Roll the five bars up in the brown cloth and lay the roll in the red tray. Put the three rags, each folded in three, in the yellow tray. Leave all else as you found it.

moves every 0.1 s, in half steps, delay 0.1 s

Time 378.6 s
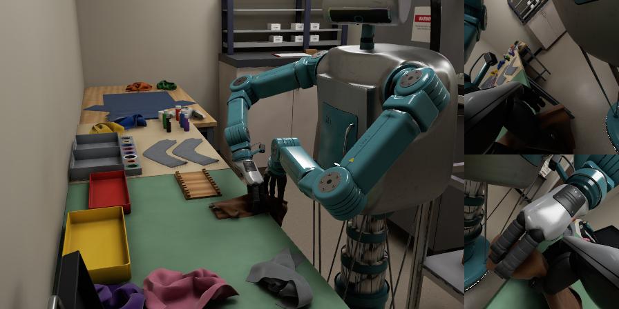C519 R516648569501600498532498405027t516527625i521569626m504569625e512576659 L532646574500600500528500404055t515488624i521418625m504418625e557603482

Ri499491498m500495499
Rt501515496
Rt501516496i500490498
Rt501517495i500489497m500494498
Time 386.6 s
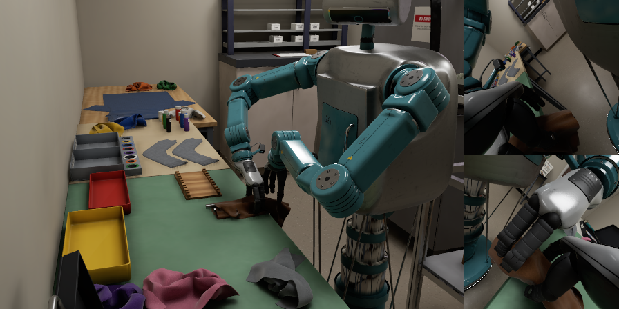C519 R515649570501600499532499405058t516511624i521584625m504584625e512577659 L532641574500600500528500404057t515489624i522417625m504417625e556601482

R497500503t499494500i500501500m500501500 L500480490
R492500500t500490500i500505500m500506500 L500482473
R487500497498502500500t500490499i500508500m500511499 L501484454t500501500m500499500
R484500494498504500500m500509500 L501486436
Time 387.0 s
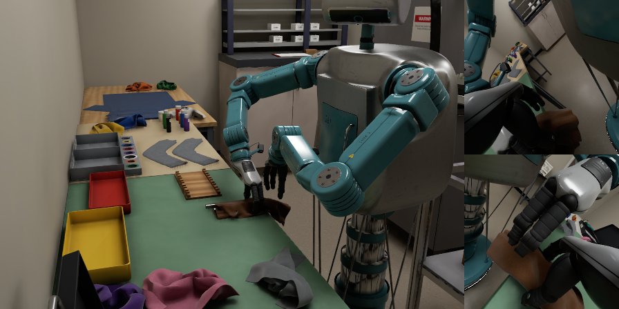C519 R514649570501600498532498405074t515500624i521589625m504589625e512576660 L532637570500600500528500404059t515490624i522416625m504416625e555599479

R480500494500504500500t500498500 L502486423
R478500495500504500500t500502500 L502486415
R478498495500504500500t500503501m500499500 L499486412t500498500i500502500m500502500
R480500494500504500500 L491490412502500500500t500496500m500501500
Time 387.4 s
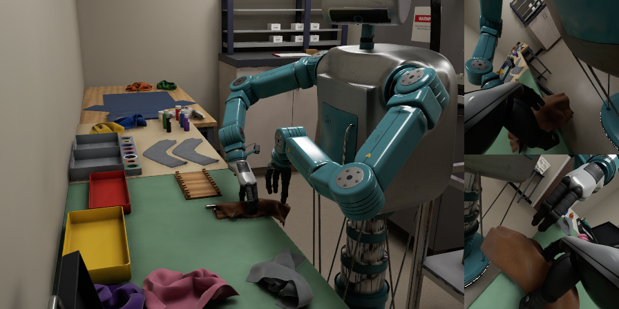C519 R510649569501600498529498404085t515496624i521595625m504596625e511577659 L532633553500600500528500404060t515491624i522416625m504416625e562595465

R485502495t500501500 L481492414506500501500t500499500
R491502498 L469496413508500500500t500495500i500505500m500505500
R496502499 L459498413509500502500
R498504499t500501500 L451500415511498504500t500496500i500505500m500505500
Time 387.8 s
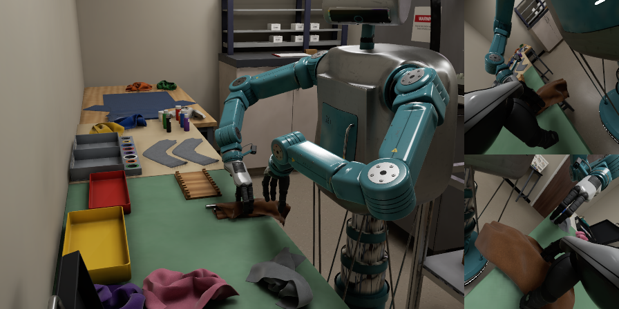C519 R507649568501600498527498404083t515497624i521595625m504596625e511577658 L527632535499600505528505404052t515487624i522420625m504419625e572588451

R500506500 L449502416511498504500t500495500i500506500m500506500
L448502414511500504500t500491500
R500508502 L449500416511500504500t500496500i500505500m500505500
L464500443509500504500t500496500i500505500m500505500
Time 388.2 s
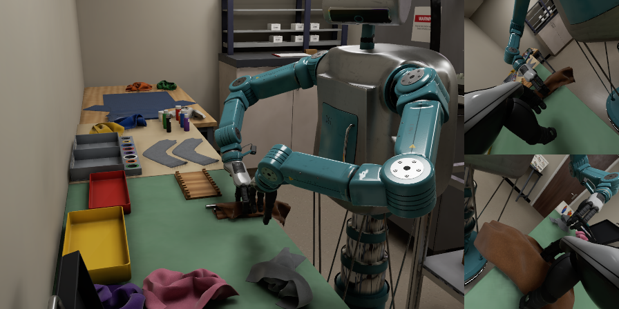C519 R507649568501600498527498404084t515497624i521595625m504595625e511577657 L516632516496599514528515405039t515480625i521426625m504426625e579584445

Rt499502501 Lt500500499i500501500m500501500
Rt499503501 L498502499t500493499i499504499m500502499
Rm500501501 Lt500497500i500501500m500502500
Lt500496500i500504500m500502500
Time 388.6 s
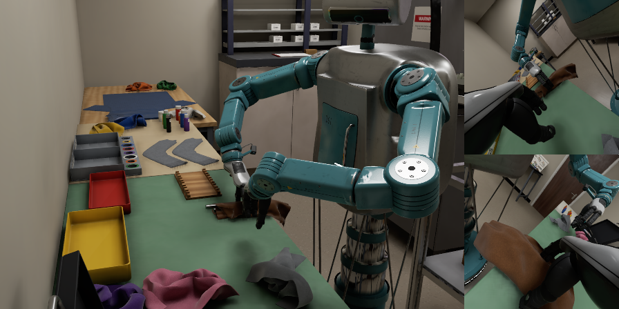C519 R507649568500600498527498404083t515497625i521595625m504595625e511577657 L513632511495598517528518406031t515476624i521430625m504429625e581583445

Rt499503500 Lt500502501i500499501m500500501
Lt500501500i500499500m500501500
Rt499503500 Li500499500
Rt499504500 L498502500
Rm500501500
hold
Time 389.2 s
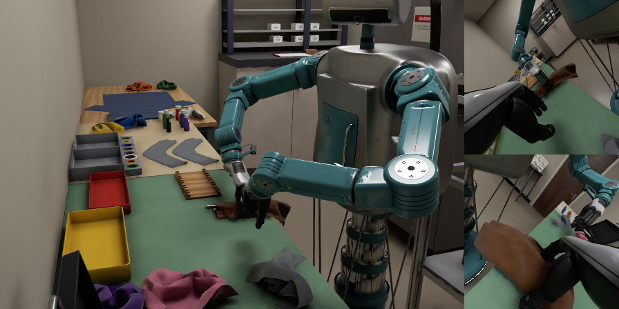C519 R507649568500600498527498404083t515497624i521595625m504596626e511577657 L513632512495598517528518406030t515476624i521431625m504431625e581584445

L500500500
Rt499505501
Rt500508501i500497500m500498500
R500508500t500511501i500495501m500497500
Rt500513501i500494501m500496500
Rt500514501i500495501m500496500
Rt500513501i500496500m500497500
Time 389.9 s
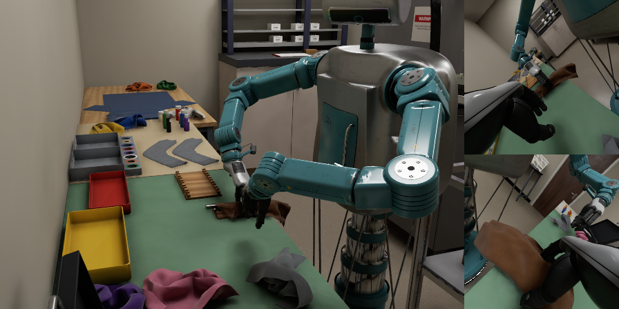C519 R507649568500600498527498404077t516500624i521590626m504593625e511577657 L513632512495598517528518406030t515476624i521431625m504431625e581584445

Ri500496500m500497500
Rt500512500
Ri500497500m500498500
Rt500512500m500498500
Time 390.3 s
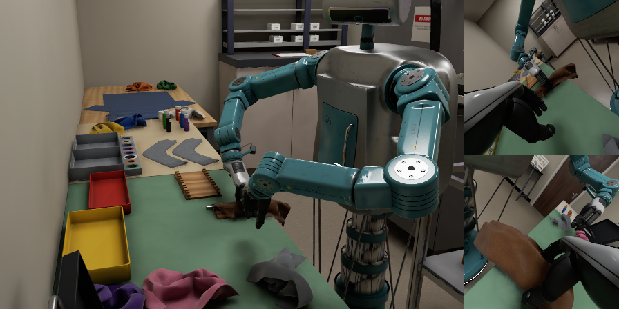C519 R507649568500600499527499404070t516504625i521587626m504590625e511577657 L513632512495598517528518406030t515476624i521431625m504431625e581584445

Rt500511500i500496500m500497500
Rt500511500m500497500
Rt500511500i500496500m500497500
Rt500512500
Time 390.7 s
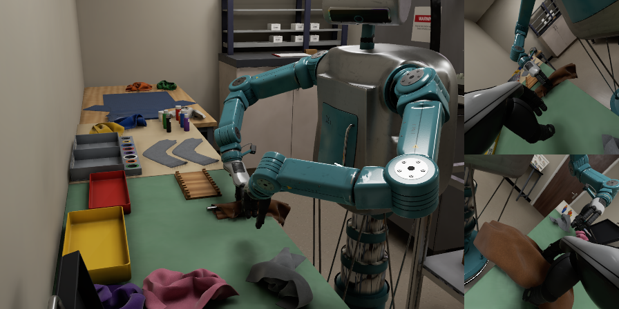C519 R507649568500600499527499404064t515507625i521584626m504587625e511577657 L513632512495598517528518406030t515476624i521431625m504431625e581584445

Rt500512499i500496499m500498500
Rm500498500
Rt500513499i500496499m500497500
Rt501513500i500496500m500496500
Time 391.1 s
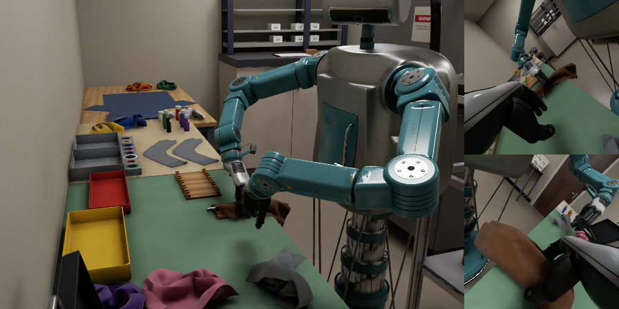C519 R507649569500600499527499404058t515510624i521581625m504585625e511577657 L513632512495598517528518406030t515476624i521431625m504431625e581584445

Rm500496500
Rt500511500i500497500
R503510497t500509500i500498500m500499500
Rt500507500i500499500
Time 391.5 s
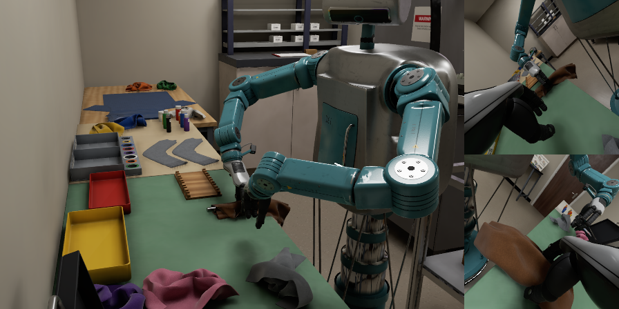C519 R507649568500600499527499404056t515510625i521580625m504582625e511577657 L513632512495598517528518406030t515476624i521431625m504431625e581584445

Rt500506500i500501500
Rm500501500
Rt500509500i500499500m500499500
Rt500513499i500496500m500498500
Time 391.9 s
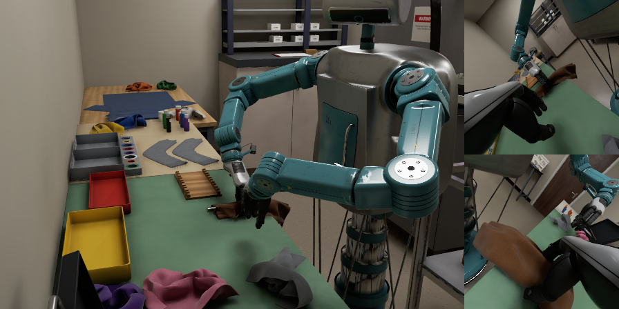C519 R507649568500600499527499404057t515509625i521581625m504582625e510577657 L513632512495598517528518406030t515476624i521431625m504431625e581584445

Rt501515499i500495500
R503508497
Rm500498500
Ri500495499
R503508497m500498499
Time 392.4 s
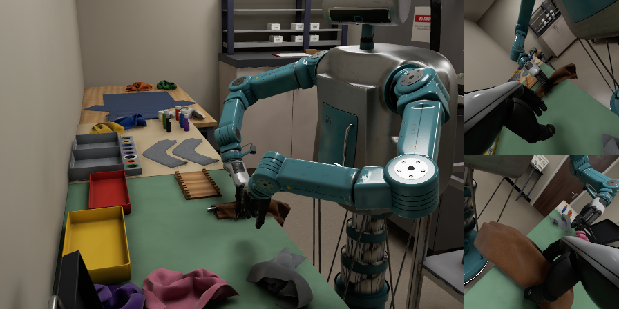C519 R507649568500600499527499404056t515510625i521580626m504581625e510577657 L513632512495598517528518406030t515476624i521431625m504431625e581584445

hold
R503508497
Rm500498500
R503508495
hold
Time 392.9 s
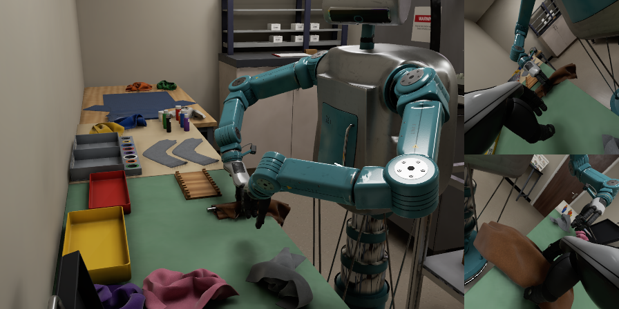C519 R507649568500600499527499404055t515510625i521579625m504581625e510577657 L513632512495598517528518406030t515476624i521431625m504431625e581584445

hold
R503508497
hold
hold
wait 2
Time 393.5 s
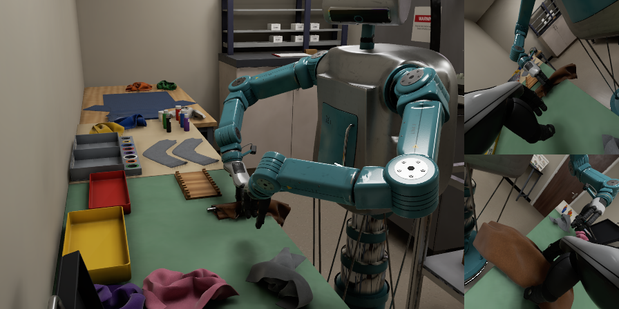C519 R507649568500600499527499404055t515509625i521579625m504580625e510577656 L513632512495598517528518406030t515476624i521431625m504431625e581584445

hold
hold
hold
hold
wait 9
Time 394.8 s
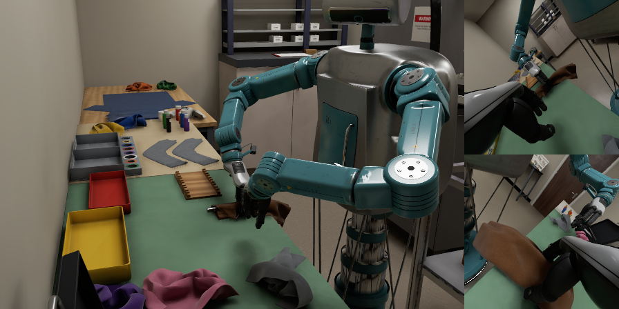C519 R507649568500600499527499404055t515509625i521579625m504580625e510577656 L513632512495598517528518406030t515476624i521431625m504431625e581584445

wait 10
R499508496498502499500 L500498498
R495508495t501517499i500495500m500498500 L499494494500498500500
R484508492498504499500t500518498i500494500 L499488486500494500500
R470508487498506499500 L499482480500492500500
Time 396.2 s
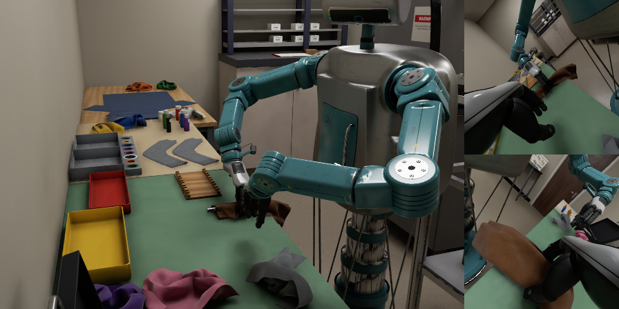C519 R506649567501600499526499404055t516509625i521579625m504580625e510577656 L513631511495598517529518406030t515476624i521431625m504431625e581583444

R459508483498508500500m500497499 L500478473500490498500
R455508484498508500500t498517498 L499474471500488498500
R454508486498508500500 L500474473500488500500
R456508486498510500500e491500481 L498476474500488500500
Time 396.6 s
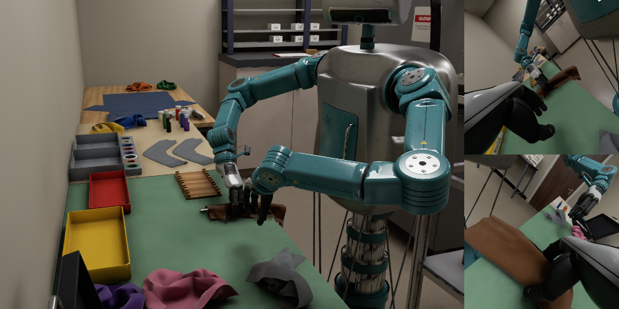C519 R500649564501600499521498402055t518511624i521581626m505582625e509578653 L513627506494599516536517408030t515476624i521431625m504431625e584580442

R459508485499514502500 L496482476500488500500
R463508484499518502500 L496486476500488500500e514482490
R470508485498522500500 L495490481500488500500e512484491
R476508485498526500500 L494494483502490500500e511490493
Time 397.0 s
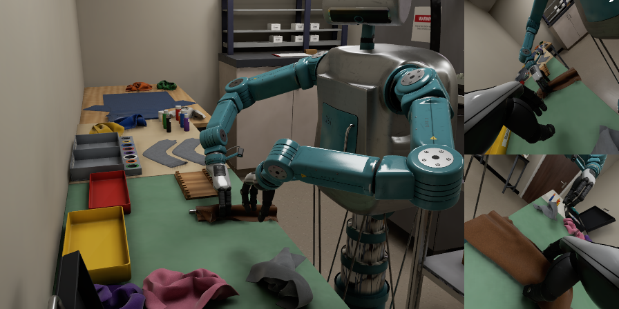C519 R492649561501600499512499401055t518512624i521581626m505582625e507577649 L513622501492599515544517412030t515476624i521431625m504431625e588577439

R478508485498528500500 L492498483502490500500
R479508482499528502500 L491498481500490500500
R480508484499528502500 L494498483500490500500
R480508484498528500500 L492496483500490500500
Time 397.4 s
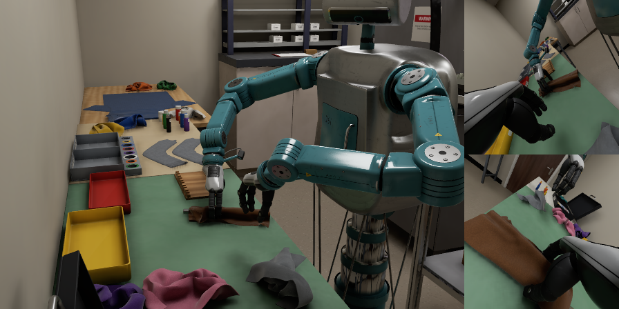C519 R487649558500600499492499400055t517511624i521580626m505582625e506577647 L512621497491598515551518416030t515476624i521431625m504431625e590575438

R480508484498528500500 L492496483500488500500
R479508482498528500500 L492498483500488500500
R482508484499528502500 L494498483500490500500
R482508484499528502500 L494498483500490500500
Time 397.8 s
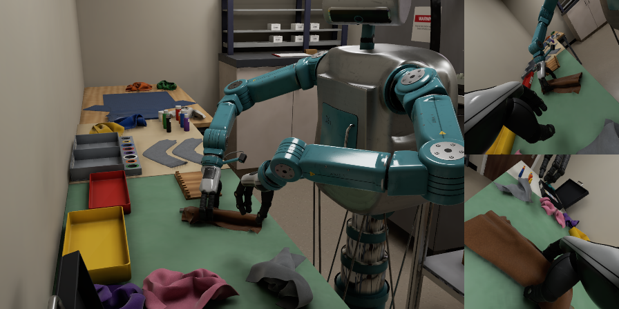C519 R483649555500600499472499404055t516511624i521580626m505582625e506578645 L510620494490598515557518420030t515476624i521431625m504431625e592574437

R482508486498526500500 L492498485500490500500
R482508486498524500500 L493498487500492500500
R487508491499518502500 L495498489500494500500
R492508494499510502500
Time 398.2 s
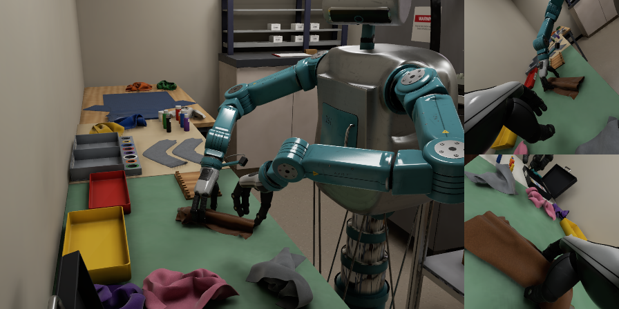C519 R480649551500600498455499411055t515511624i521580626m505582625e507582642 L509619491489598514563518424030t515476624i521431625m504431625e593573437

hold
hold
hold
hold
hold
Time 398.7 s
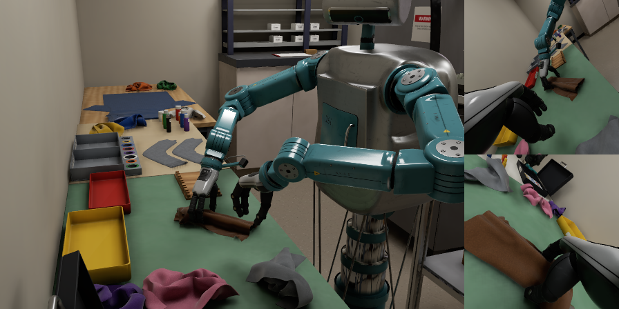C519 R479649551499600498451498413055t515511624i521580626m505582625e507583641 L509619490489598514564518425030t515476624i521431625m504431625e594573437

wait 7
R498508499500504500500 L498502499
R497508497500508500500 L495502495500502500500
R494508493498514500500 L490502492502504501500
R493508489499522502500 L486502491505506503500
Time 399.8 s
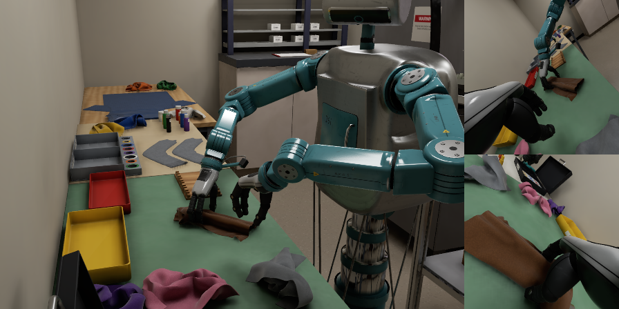C519 R479649550500600499448499415055t514511624i521579626m505582625e507583641 L508619489489598514563518424030t515476624i521431625m504431625e593573437

R492508485499528502500 L483504490505508505500
R492508483498532500500 L482506486505510505500
R492508483498534500500 L484506485507510504500
R492508483499534502500e505518470 L482504486507510504500
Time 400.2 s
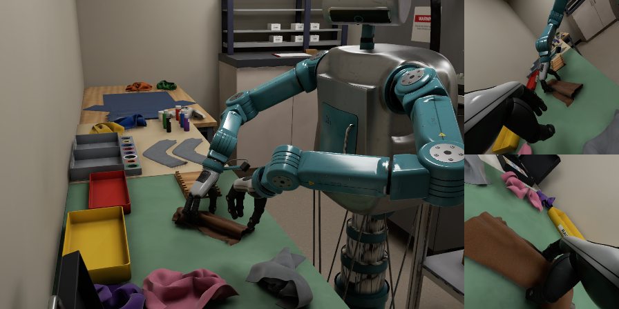C519 R477649548499600498432498427055t512511624i521579626m505582625e508587637 L505620487486597519557523421030t515476624i521431625m504431625e591575438

R492508483500532502500 L482504486505510505500
R491508481500532502500 L482506486505510505500
R491508481498534500500 L481506488507510502500
R492508483498534500500 L483506488507510502500
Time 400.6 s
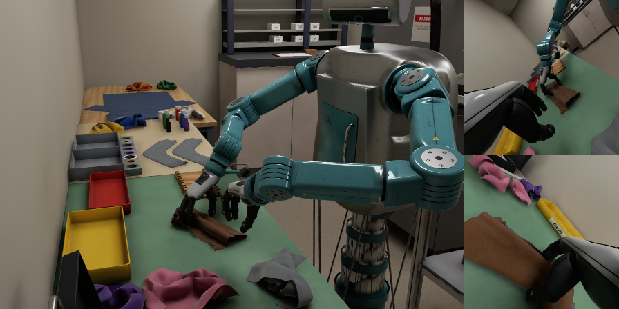C519 R476649544499600499417498445055t511511624i521579626m505583625e509590631 L501621485485596525550529419030t515476624i521431625m504431625e588578439

R494510483500532502500 L482504486507510504500
R494508483500532502500 L482504486507508504500
R494510483500532502500 L483504488507508502500
R495510487499528502500 L485504489505508503500
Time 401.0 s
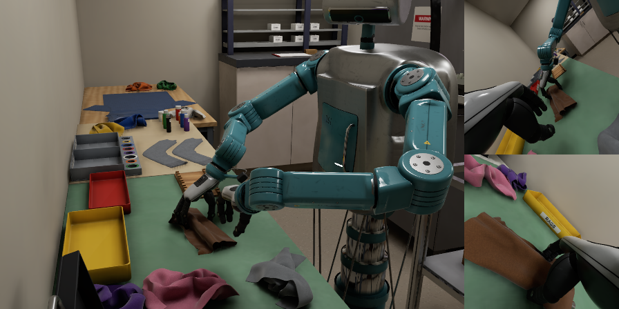C519 R474649541498600500406498465055t510511624i521579626m505583625e510593623 L498622482484594531544535417030t515476624i521431625m504431625e584580442

R496510491498520500500 L490504492502506501500
R497510495500512500500 L493502496
R499508496500506502500
L498502499500500500500
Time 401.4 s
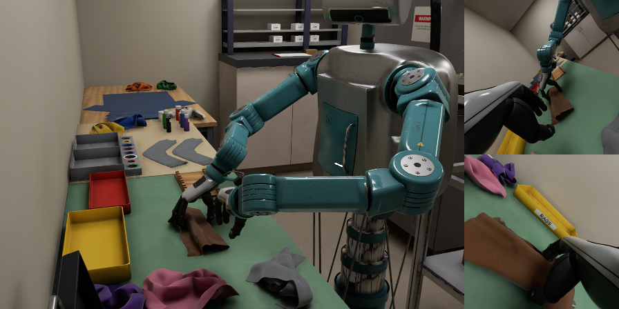C519 R473649539498600500403498477055t509511624i521579626m505583625e511594618 L496622481484593533540537416030t515476624i521431625m504431625e580582444

hold
hold
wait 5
Rt506513500i500495500m500495500
Rt506505500i500501500m500499500
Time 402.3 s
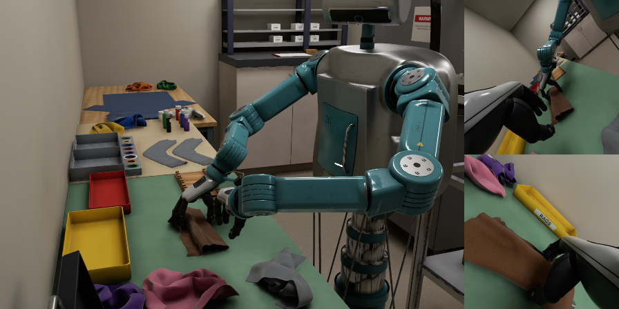C519 R473649539498600500403498477055t509511624i521579626m505583625e511594617 L496622481484593533540537416030t515476624i521431625m504431625e580582444

R500506498t506499501i500505500m500501500
Rt506498501i500505500m499501500
Rt507498501i500505500m499501500
Rt507497500m500502500
Rt507495500i500504500m500504500
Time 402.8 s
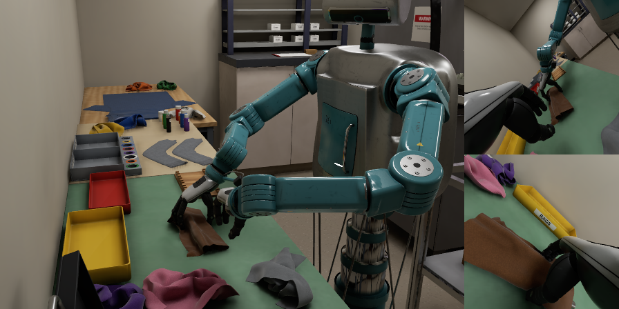C519 R473649539498600500403498477061t511509624i521584626m504584625e511594617 L496622481484593533540537416030t515476624i521431625m504431625e580582444

R502506500t506495500
hold
Rt503496500i500502500m500503500
R502498501t502495500i500503500m500503500
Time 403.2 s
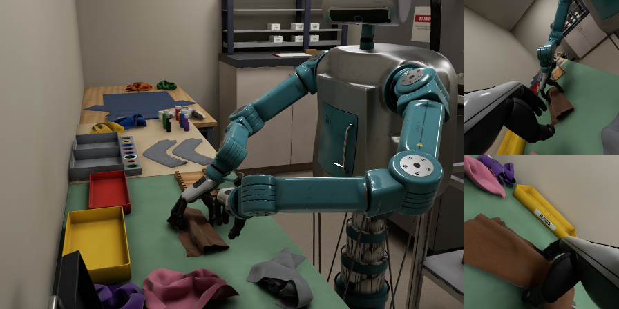C519 R473649539498600500403498477068t517505624i521588626m504588625e511594617 L496622481484593533540537416030t515476624i521431625m504431625e580582444

R502488501t501495500m500503500
R498466500t498497500i500503500m500502500e489482505
R498450500500498500500t497501500i500501500e483474508 L500500502
R499444504500492500500t497502500 L499502504
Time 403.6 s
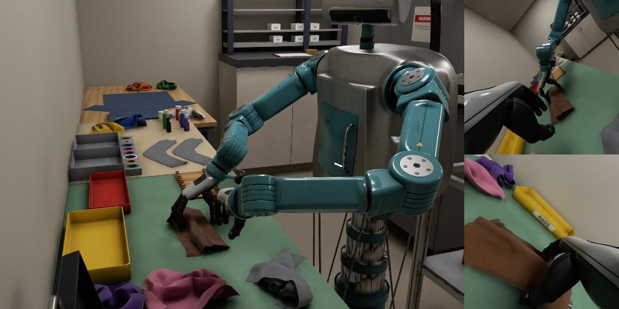C519 R473645539498600500403498477076t518500624i522591626m504591625e510593618 L496622481484593533540537416030t515476624i521431625m504431625e580582444

R500448508500486502500t498503500i500499500m500499500 L498504507t500501500i500499500m500499500
R497460513499478502500t499504500m500498500 L494504510498502499500
R496476517499472502500t500502500 L493506514495502497500
R495486522499468502500t500502500m500499500 L494506516493502498500
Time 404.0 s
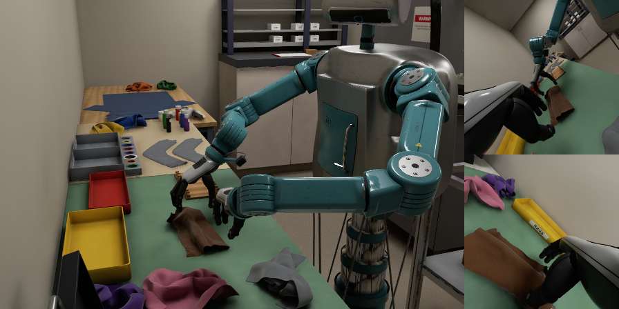C519 R473635541496600499406496467073t515503624i522591626m504591625e507588623 L495623482485593533540536416031t515476624i521430625m504430625e579582444

R495492522499466502500t500506500i499497500m500498500 L494506516493502498500t500501500i500499500m500499500
R495494524498464500500t500502500i500497500 L492506516495504497500
R495494524498464500500t500504500i500499500m500498500 L492508516495504497500t500502500i500499500m500499500
R493494524499464502500t500501500m500498500e497476546 L492508516496502499500e486494503
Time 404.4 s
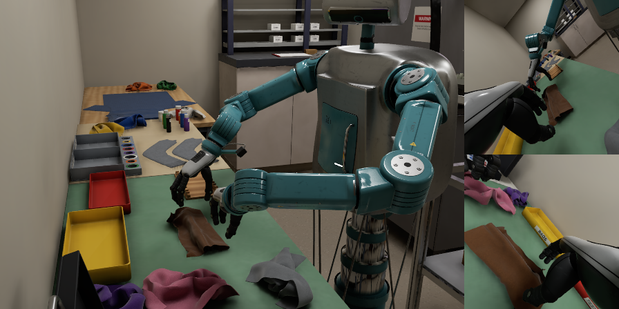C519 R472632546495600497417494445067t515507624i521589626m504589625e507585633 L494624486488595529539532413032t515477624i521429625m504429625e576582446

R495494522499464502500t500502500m500499500 L494506518494502499500i500499500m500499500
R495494524496464501500t500506500i500496500m500498500 L494506516493502498500
R495496524496464501500t500502500i500497500m500496500 L492508516495502497500t500501500i500499500m500498500
R493496524498464500500i500497500 L492508516495502497500m500499500
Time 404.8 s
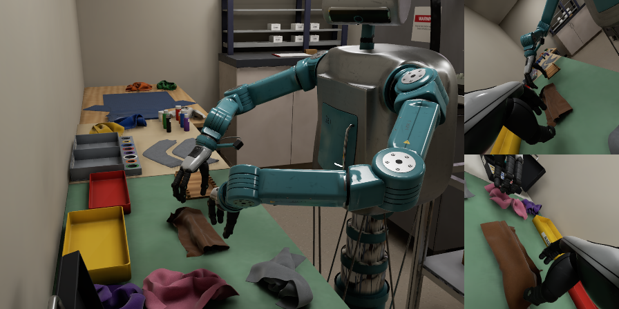C519 R471631550495600494435492425063t515509624i521588626m504587625e506581643 L492626489489596525538527411035t515478624i521428625m504428625e573581447

R493494524498464500500t500501500i500496500m500496500 L494508516493502498500t500501500i500499500m500499500
R493492524496464501500t500501500m500498500 L494506516494502499500
R495494524496464501500t500502500i500497500m500497500 L492506518496502499500t500501500i500499500m500499500
R495496522498464500500t500503500i500499500m500499500 L492508518495504497500
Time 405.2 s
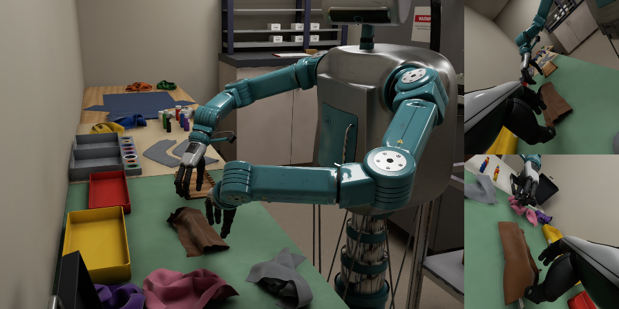C519 R470630555496599491457490410057t515511624i521583626m504583625e507576649 L491627492491597521537523410037t515479624i521427625m504427625e570581449

R493494522498464500500t500507500i500497500m500497500 L494508516495504497500t500502500i500499500m500499500
R493492522496466501500t500499500i500500499m500499500 L493506514496502499500
R496494519496470501500t500503500i500497500m500498500 L493504514496502499500
R498496511498480500500t500499500 L496504509
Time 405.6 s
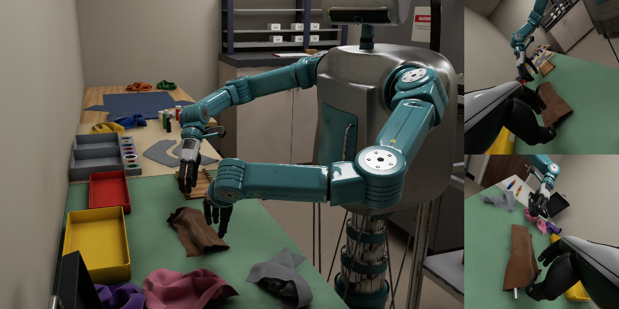C519 R468628560498599488482487402050t516516624i521581626m504580625e507575651 L489629496493598518535519408039t515480624i521426625m504426625e567581451

R499500504500488500500i500498500 L497504505498500499500
R500500502
hold
hold
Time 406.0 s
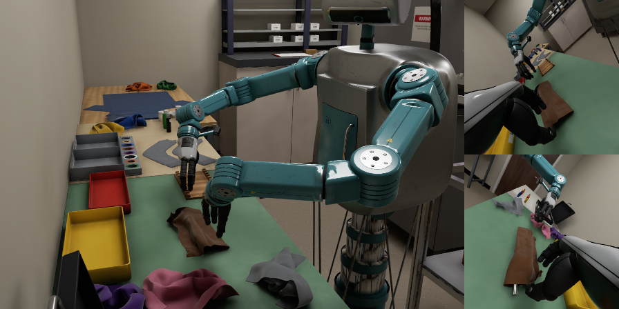C519 R468628562499599487492486401049t515515624i521579625m504579625e507575651 L488630497494598516535517408040t515481624i521426625m504426625e565581452

hold
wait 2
B505500500
B516500500
B529500500
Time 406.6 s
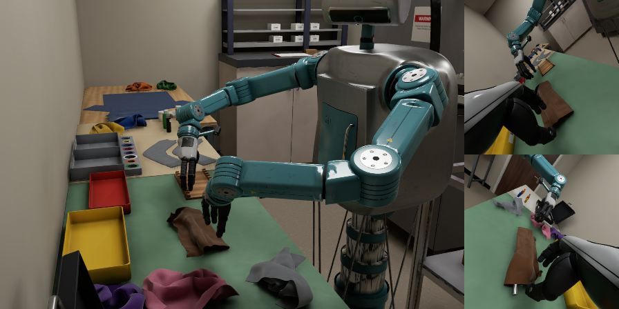C519 R468628562499599487492487401049t515515624i521579625m504579625e507575651 L488629497494598516535517408040t515481624i521426625m504426625e565581452

R493504498500500498500 B533500500
R496504499 B525500500
hold
hold
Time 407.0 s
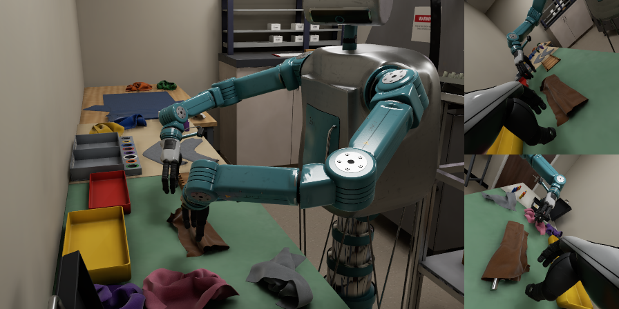C519 R455629558500599487492487401049t515515624i521579625m504579625e495576647 L475630493495598516535517408040t515481624i521426625m504426625e553581448

L507496502
hold
hold
hold
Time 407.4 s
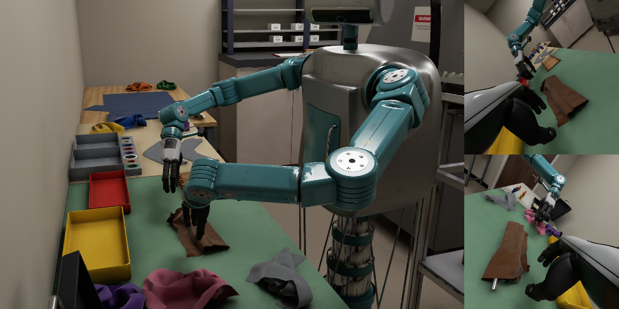C519 R456628558499599486492486401049t515515624i521579625m504579625e495576648 L476629494494598516535517408040t515481624i521426625m504426625e553581448

hold
hold
hold
R499502496500498500500 L499502504
